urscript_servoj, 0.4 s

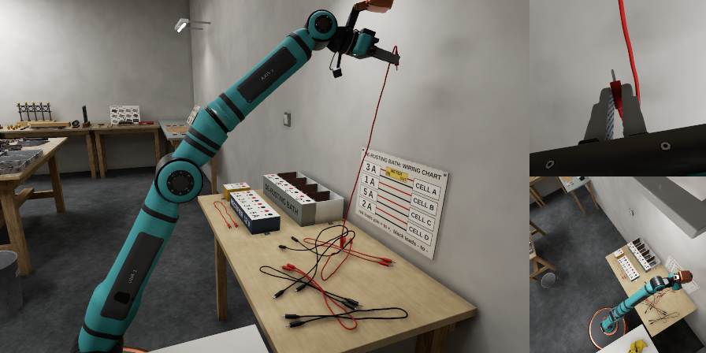R joints 14 22 28 -19 60 15, 885 -273 685, 81 -49 -31, 52 85 0, 11. Camera 76 -890 619, 51 81 -28, 85 -53 1
servoj([0.2480, 0.3861, 0.4900, -0.3295, 1.0425, 0.2643])
rq_move(230)

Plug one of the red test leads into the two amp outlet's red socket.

servoj([0.2320, 0.2951, 0.7392, -0.3934, 0.9098, 0.3492])
rq_move(255)
